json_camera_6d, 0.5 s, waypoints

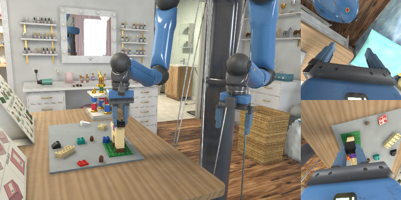R -117 81 964, -3 98 21, -94 5 -35, 30. L 291 97 885, -3 98 20, 77 15 -62, 94. Base. Camera 424, 3 -98 -20
{"right": {"position": [-0.117, 0.081, 0.964], "rotation": [0.350, 0.203, -0.915, -0.936, 0.046, -0.348], "gripper": 0.030}, "left": {"position": [0.291, 0.097, 0.885], "rotation": [0.642, -0.141, 0.754, 0.766, 0.151, -0.625], "gripper": 0.094}, "base": [0.000, 0.000, 0.000]}

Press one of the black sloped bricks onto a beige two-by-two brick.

{"right": {"position": [-0.117, 0.087, 0.964], "rotation": [0.351, 0.201, -0.915, -0.936, 0.046, -0.349], "gripper": 0.000}, "left": {"position": [0.291, 0.097, 0.885], "rotation": [0.642, -0.140, 0.754, 0.766, 0.151, -0.625], "gripper": 0.094}, "base": [0.000, 0.000, 0.000]}
